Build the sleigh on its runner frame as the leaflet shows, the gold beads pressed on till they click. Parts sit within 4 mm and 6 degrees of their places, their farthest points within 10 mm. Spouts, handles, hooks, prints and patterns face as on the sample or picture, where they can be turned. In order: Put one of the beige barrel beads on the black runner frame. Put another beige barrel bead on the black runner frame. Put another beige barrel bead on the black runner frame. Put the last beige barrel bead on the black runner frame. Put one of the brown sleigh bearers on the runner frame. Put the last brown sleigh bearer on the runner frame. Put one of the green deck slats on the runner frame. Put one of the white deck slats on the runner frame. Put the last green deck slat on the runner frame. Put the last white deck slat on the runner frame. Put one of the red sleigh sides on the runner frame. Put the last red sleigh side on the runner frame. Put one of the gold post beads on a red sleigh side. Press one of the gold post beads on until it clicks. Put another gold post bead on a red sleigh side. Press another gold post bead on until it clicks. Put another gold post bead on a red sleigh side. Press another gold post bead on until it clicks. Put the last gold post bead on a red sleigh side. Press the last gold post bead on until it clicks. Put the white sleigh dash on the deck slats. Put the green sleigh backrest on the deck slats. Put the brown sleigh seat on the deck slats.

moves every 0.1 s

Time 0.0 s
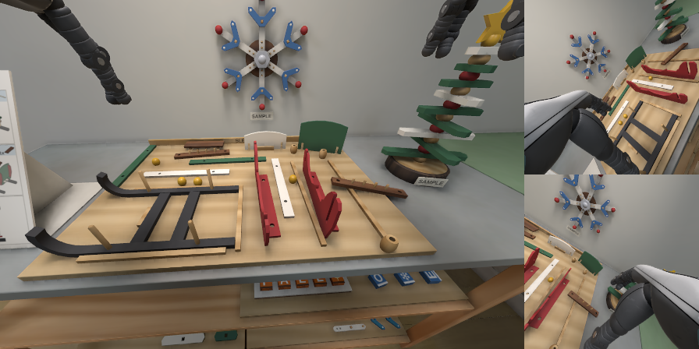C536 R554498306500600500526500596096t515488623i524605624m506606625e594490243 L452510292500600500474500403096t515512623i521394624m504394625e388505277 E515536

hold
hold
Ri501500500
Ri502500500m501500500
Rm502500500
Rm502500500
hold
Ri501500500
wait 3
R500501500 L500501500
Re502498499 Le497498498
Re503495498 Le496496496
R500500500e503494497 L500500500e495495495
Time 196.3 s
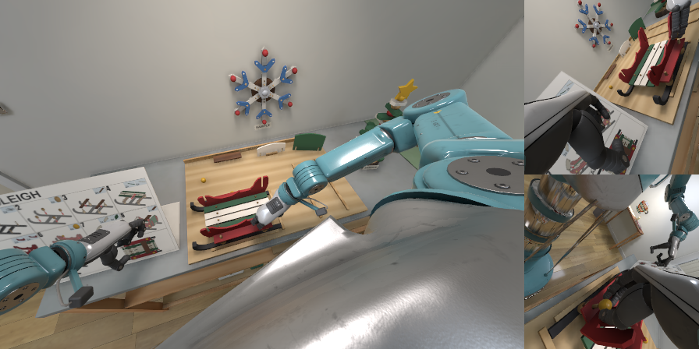C552 R503634308486597522415500447016t515531624i524562625m506561626e590552326 L415620283500600500481500402027t516482607i516424608m506457574e377559196 E465552

R496503499503499502500
R496504499503499502500
R498504499
R499504500
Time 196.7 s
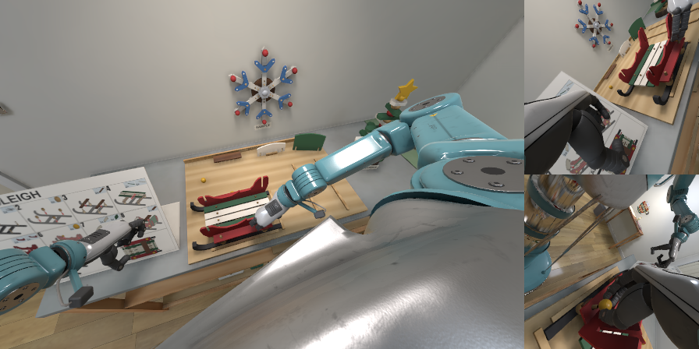C552 R501635308484596525416500446016t515531624i524562625m506561626e589554326 L415620283500600500481500402027t516482607i516424608m506457574e377559196 E465552

R500505500
R500505500
R500505501
R500506501
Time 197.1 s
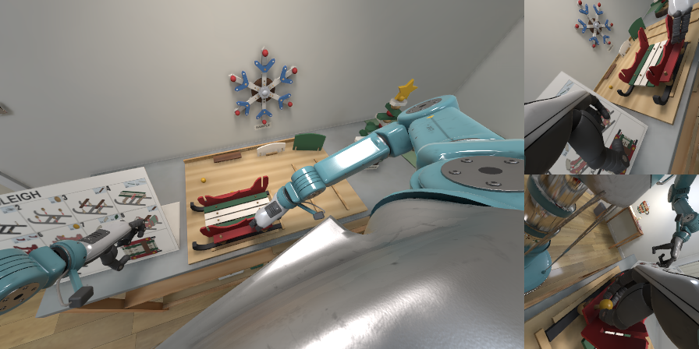C552 R501637307484596525416500446015t515532624i524562625m506562626e589555326 L415620283500600500481500402027t516482607i516424608m506457574e377559196 E465552

R501506500t501504499m500498499
R501507500t502505499i500497499m500497499
R500507501m500496498
R500505501t501505499
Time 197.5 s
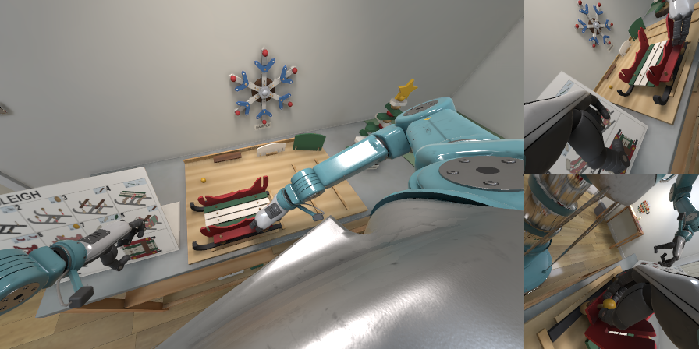C552 R501639308484596525416500446015t516532624i524561625m507562626e588557326 L415620283500600500481500402027t516482607i516424608m506457574e377559196 E465552

Rt500504499
R500501500t499501500i500500501m500499500
hold
Rt500501500m500499500
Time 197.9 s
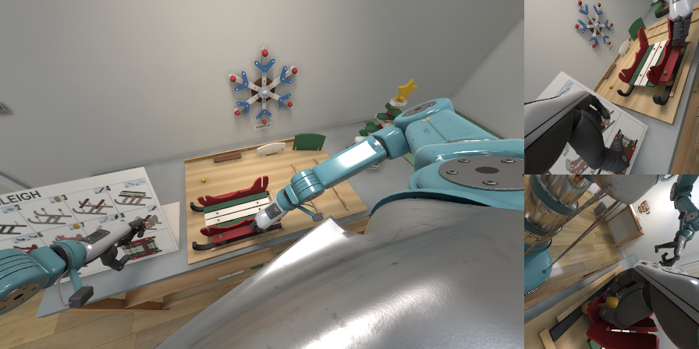C552 R501640308484596525416500446010t516535624i524559625m507560625e588557326 L415620283500600500481500402027t516482607i516424608m506457574e377559196 E465552

Rt500503500i500499500m500498500
R500501500t500501500i500501500m500499500
Rt500497500i500504500m500504500
Rt500493500i500507500m500507500
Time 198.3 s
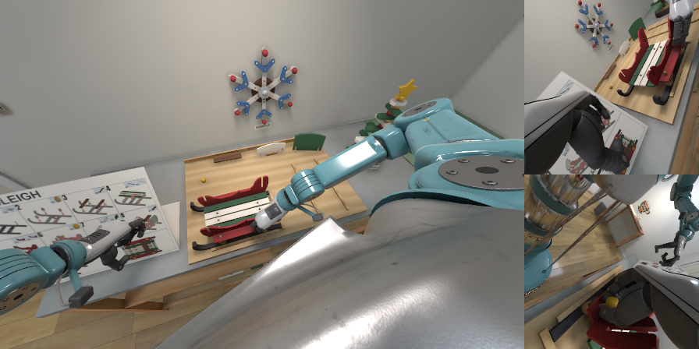C552 R501640308484596525416500446011t516534624i524560625m507560625e588557326 L415620283500600500481500402027t516482607i516424608m506457574e377559196 E465552

Rt500492501i500508501m500507501
R500499500t499492501i500507501
Rt498493501i501506501
R500498501m500501500
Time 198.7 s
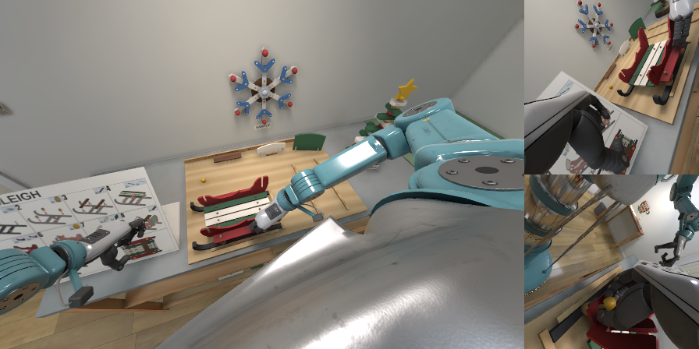C552 R501640307484596525416500446025t516527624i524568626m507567626e588557326 L415620283500600500481500402027t516482607i516424608m506457574e377559196 E465552

R500496501t498495500i501500500
R498488501497501498500t497496500i500498500
R496477501493502496500t497499500m500498500
R496477501491502494500t498505500i499494500m500494500
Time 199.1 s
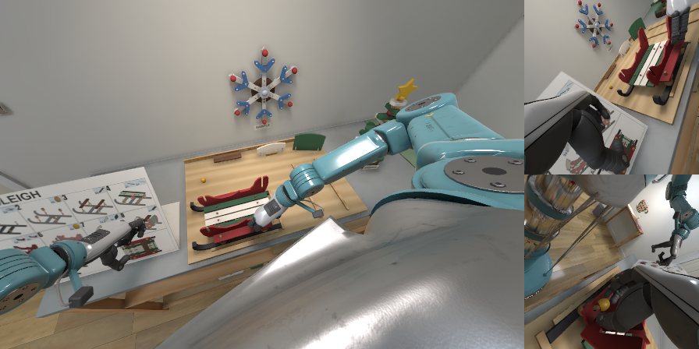C552 R501634308487597520415500448028t515524625i524567626m507567626e588554327 L415620283500600500481500402027t516482607i516424608m506457574e377559196 E465552

R498486501490503494500i500494500
R498495501493502496500t501506500i500494500m500494500e491491507
R500500500t500505500i500493500m500494500e495495504
R500502500499500499500t500505500i500494500m500495500e498500501
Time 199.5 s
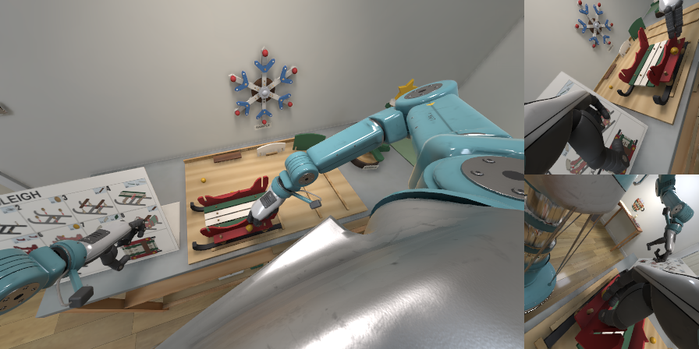C552 R500631307493599511413500450014t515531625i524560626m507559626e585550330 L415620283500600500481500402027t516482607i516424608m506457574e377559196 E465552

R500503499t500505500
R500503500t500505500
R500504500t500504499i499498499m500498499
R500506500t500501500i500500499m500500499
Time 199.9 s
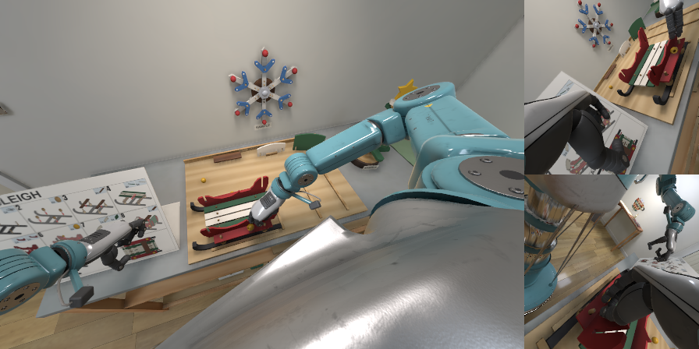C552 R500633307494599510413500450004t515537624i524555626m507556625e585551330 L415620283500600500481500402027t516482607i516424608m506457574e377559196 E465552

R500507500t500501500
R500508500i500501500m500501500
R500508500
R500508500
